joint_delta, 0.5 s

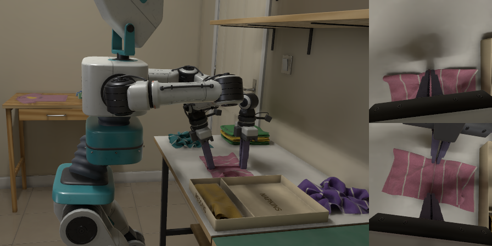R joints 96 12 -108 112 -109 76 -75, 412 -1 17, 32 0 -95, -1 -100 0, 2. L joints 92 1 -106 57 100 -78 54, 545 -4 14, 0 0 -100, -1 -100 0, 6. Torso joints 303. Base. Camera -30 -1318 513, 23 94 -23, 97 -23 5

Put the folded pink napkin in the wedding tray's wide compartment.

R505503507489518501481499 L498502502500501502497501 B500500500
